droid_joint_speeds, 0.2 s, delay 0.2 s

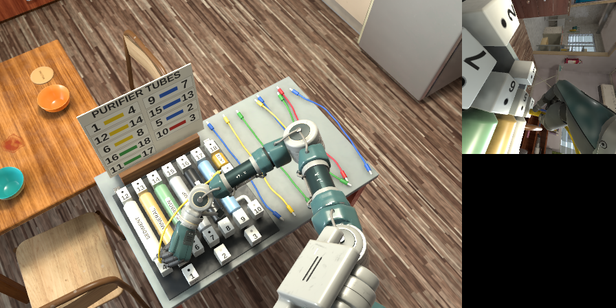R joints 69 54 -95 106 -48 32 45, 479 -19 874, 55 52 -65, -66 75 3, 0, tips -2 39 121, 18 49 125, 6 44 69, -10 41 62, -21 40 55. Torso joints 690. Base. Camera 132 191 2092, 25 -43 -87, -87 -49 -1

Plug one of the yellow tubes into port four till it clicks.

[0.08, 0.04, -0.02, 0.10, -0.04, -0.02, 0.11, 1.00, 0.000, 0.012, -0.004, 0.003, -0.010, -0.006, 0.000, 0.000, 0.000, 0.000, 0.000, -0.006, 0.000, 0.000, 0.000, 0.001, 0.000, 0.000, 0.00]
